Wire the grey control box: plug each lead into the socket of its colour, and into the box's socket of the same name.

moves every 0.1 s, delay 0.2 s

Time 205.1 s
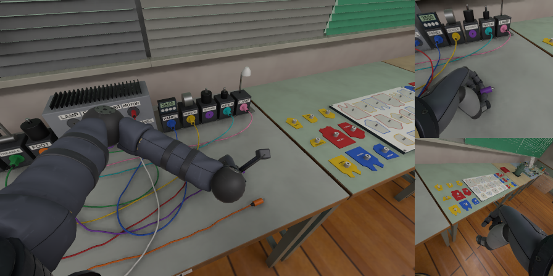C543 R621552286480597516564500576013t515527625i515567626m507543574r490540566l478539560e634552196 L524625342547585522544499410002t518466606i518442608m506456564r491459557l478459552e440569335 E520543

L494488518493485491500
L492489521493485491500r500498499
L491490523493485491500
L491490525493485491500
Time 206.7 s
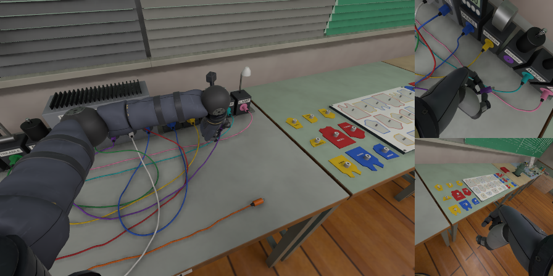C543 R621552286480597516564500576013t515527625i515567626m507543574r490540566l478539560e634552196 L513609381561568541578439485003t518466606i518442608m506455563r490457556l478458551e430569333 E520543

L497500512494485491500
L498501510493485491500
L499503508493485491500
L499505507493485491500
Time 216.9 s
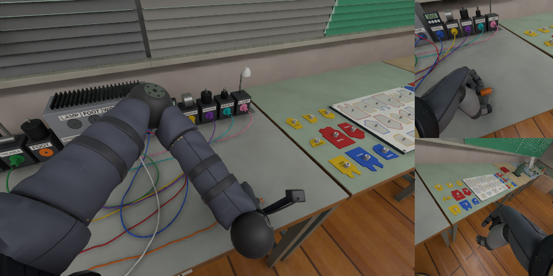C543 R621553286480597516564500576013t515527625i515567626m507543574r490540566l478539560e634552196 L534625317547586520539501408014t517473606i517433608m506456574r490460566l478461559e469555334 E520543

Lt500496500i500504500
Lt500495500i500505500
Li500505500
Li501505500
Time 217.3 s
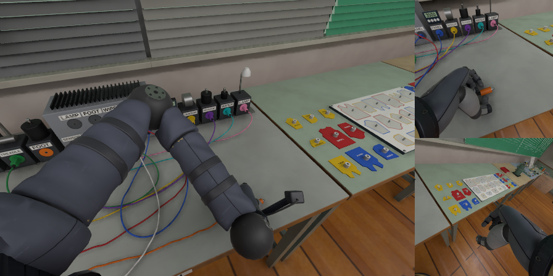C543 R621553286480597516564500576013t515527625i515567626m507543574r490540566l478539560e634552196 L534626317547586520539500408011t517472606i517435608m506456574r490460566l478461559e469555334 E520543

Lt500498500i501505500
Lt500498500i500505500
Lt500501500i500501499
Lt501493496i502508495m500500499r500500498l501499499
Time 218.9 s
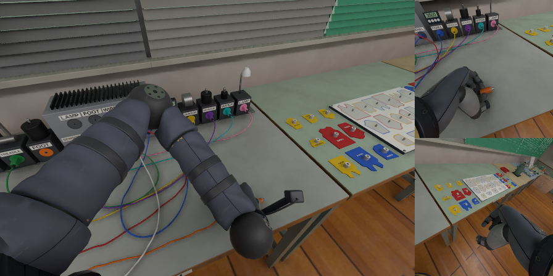C543 R621553286480597516564501576013t515527625i515567626m507543574r490540566l478539560e634552196 L534625317547586520539500408002t517466606i519442608m507456565r491459558l479459552e469555334 E520543

L481481526495486490500
L476482531495486489500r500498499
L471483533495485490500
L467484534495485490500
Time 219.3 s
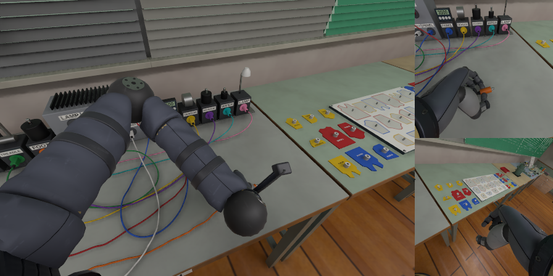C543 R621553286480597516564501576013t515527625i515567626m507543574r490540566l478539560e634552196 L529617325553582523552490415002t517466606i519442608m507455563r490458557l478458551e457552336 E520543

L464485534496486490500
L461485533496486490500
L458487530495486491500
L456488527495487491500
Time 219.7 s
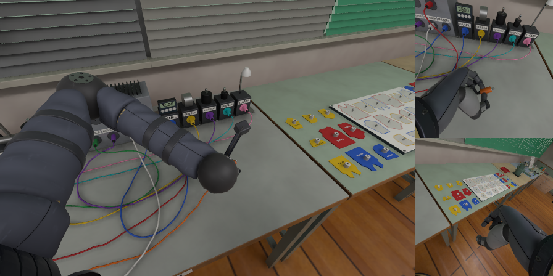C543 R621553286480597516564501576013t515527625i515567626m507543574r490540566l478539560e634552196 L515610340559575530566476429002t517466606i519442608m507455563r490457556l478458551e433550335 E520543

L454489524496487491500
L453489521496487491500e448499471
L451490517496487492500e452499468
L450491514496487492500e453503464
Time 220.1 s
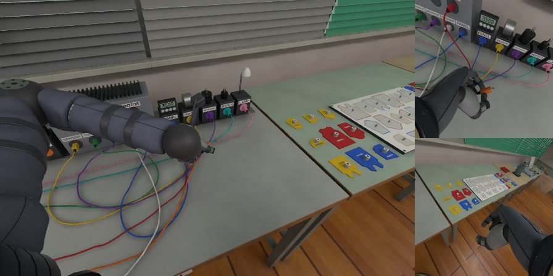C543 R621553286480597516564501576013t515527625i515567626m507543574r490540566l478539560e634553196 L494604353563568538575459448002t517466606i519442608m507455563r490457556l478458551e403549323 E520543

L449492510495487491500e456505460
L448493507495487491500
L448492504496486491500
R500500500 L448493501496486491500
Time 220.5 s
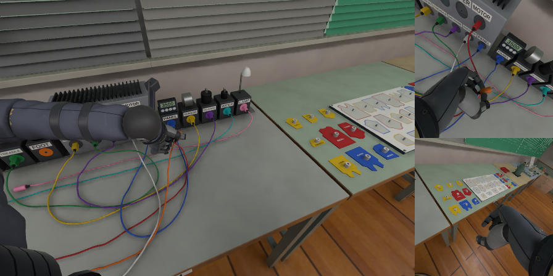C543 R621552286480597516564501576013t515527625i515567626m507543574r490540566l478539560e634552196 L475600359563563545577448464002t517466606i519442608m507455563r490457556l478458551e388551311 E520543

L448494498495487491500
L448495496495487491500
L448495495495486491500
L450496495495485490500e486513455
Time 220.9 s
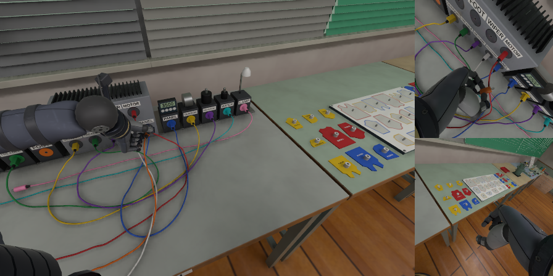C543 R621553286480597516564501576013t515527625i515567626m507543574r490540566l478539560e634552196 L452597360562558553574435484002t517466606i519442608m507455563r490457556l478458551e374554290 E520543

L453496495495485490500e491513462
L457497497495485490500e494512468
L463497501495485490500
L469498505495486490500
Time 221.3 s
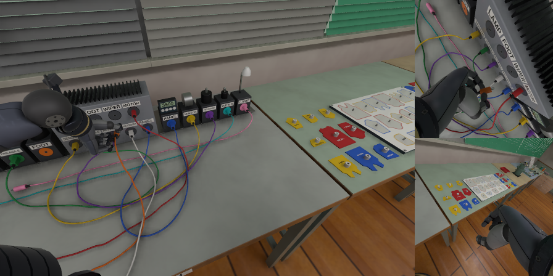C543 R621552286480597516564500576013t515527625i515567626m507543574r490540566l478539560e634552196 L428594358557553563564423507002t517466606i519442608m507455563r490457556l478458551e367560267 E520543

L477500510496489493500
L484500514497493496500
L491500512
L497500507
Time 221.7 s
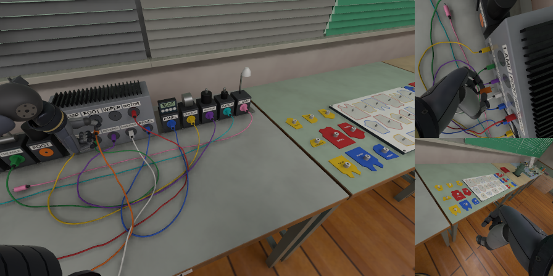C543 R621553286480597516564500576013t515527625i515567626m507543574r490540566l478539560e634552196 L416594361551550570551417522002t517466606i519442608m507455563r490457556l478458551e367561266 E520543

L499499503
hold
L500500501
hold
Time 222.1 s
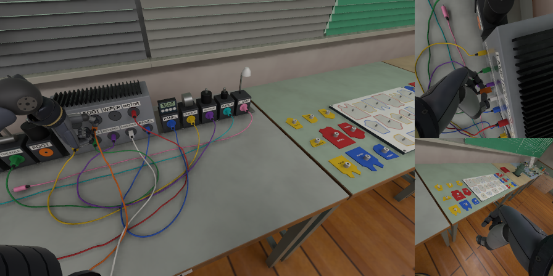C543 R621553286480597516565500576013t515527625i515567626m507543574r490540566l478539560e634552196 L414594364551550570550417524002t517466606i519442608m507455563r490457556l478458551e367561267 E520543

hold
hold
hold
hold
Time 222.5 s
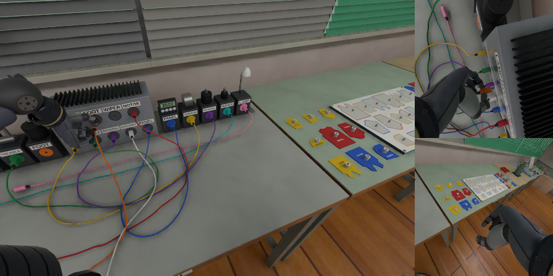C543 R621553286480597516564500576013t515527625i515567626m507543574r490540566l478539560e634552196 L414594364551550570550417524002t517466606i519442608m507455563r490457556l478458551e367561267 E520543

hold
L500500501
hold
hold
hold
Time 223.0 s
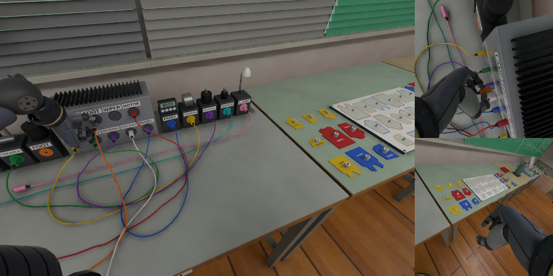C543 R621553286480597516564500576013t515527625i515567626m507543574r490540566l478539560e634552196 L414594364551550570550417524002t517466606i519442608m507455563r490457556l478458551e367561267 E520543

L499500503499501499500
L498500505498502498500
L498500506
L498500505
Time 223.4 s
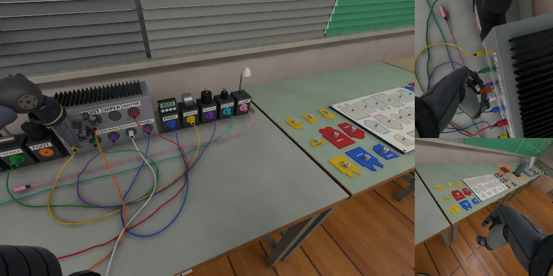C543 R621553286480597516564500576013t515527625i515567626m507543574r490540566l478539560e634552196 L414594365552550569549416524002t517466606i519442608m507455563r490457556l478458551e367560268 E520543

L498500504
L498500504
L498500504
L499499504
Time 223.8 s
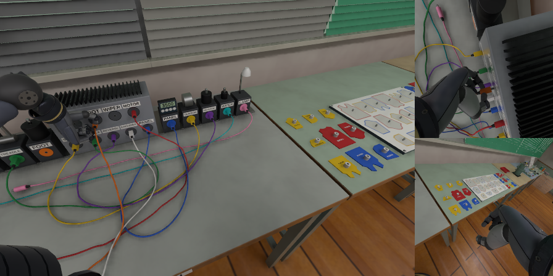C543 R621553286480597516564500576013t515527625i515567626m507543574r490540566l478539560e634552196 L413594367553551568549416524002t517466606i519442608m507455563r490457556l478458551e367560269 E520543

L499499504
hold
hold
hold
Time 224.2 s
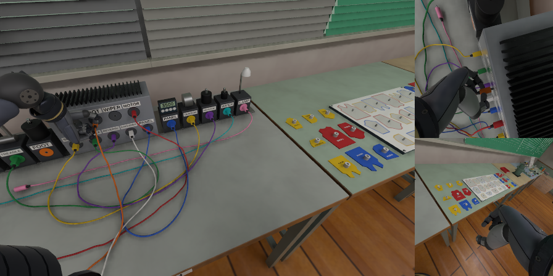C542 R621553286480597516564500576013t515527625i515567626m507543574r490540566l478539560e634552196 L413594368553551568549416525002t516465606i519442608m507455563r490457556l478458551e367560271 E520543

hold
L498500505499500499500t505477484i506524481
L498499508499499499500t505476484
L498499509499499499500
L497499510499499500500i506525480
